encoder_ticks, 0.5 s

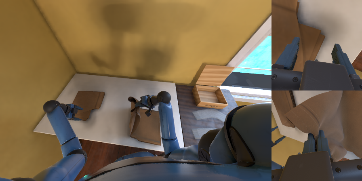R joints 3 -4 131 36 -102 33, 447 -106 221, 35 56 -75, -22 -73 -64, 8. L joints 24 14 100 18 -109 -116, 511 336 133, 18 -24 -95, -97 13 -22, 70. Torso joints 708. Base. Head -12 52. Camera 104 -16 847, 60 -13 -79, -21 -98 0
2081,2008,3535,2457,893,2427,8,2322,2206,3190,2257,805,728,70,708,0,0,2048,1911,2641

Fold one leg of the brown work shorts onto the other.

2237,1979,3532,2532,842,2311,7,2322,2206,3190,2257,805,728,70,708,0,0,2048,1910,2641
